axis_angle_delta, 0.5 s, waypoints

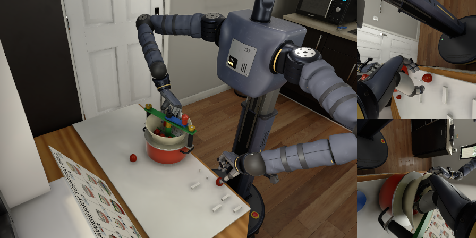R 378 -107 133, 49 22 -84, -60 79 -14, 22, tips 15 26 124, 24 64 125, 6 63 125, -10 42 60, -22 40 54. L 336 201 63, 33 -34 -88, 72 70 0, 47, tips 15 -16 125, 23 -78 125, 6 -78 126, -10 -40 66, -21 -39 59. Camera 925 634 827, -51 -63 -59, -80 59 6

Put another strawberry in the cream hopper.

right position: 0.1 0.0 -0.1; gripper: 2.6; thumb: 0.0 -0.2 0.0; index: 0.0 0.2 0.0; middle: 0.0 0.2 0.0; ring: 0.1 -0.1 0.1; little: 0.0 0.0 0.0
left position: 0.2 0.1 -1.6; gripper: 3.2; thumb: 0.0 -0.8 0.0; index: 0.0 0.8 0.0; middle: 0.0 1.0 0.0; ring: 0.0 0.0 0.0; little: -0.1 0.0 0.0
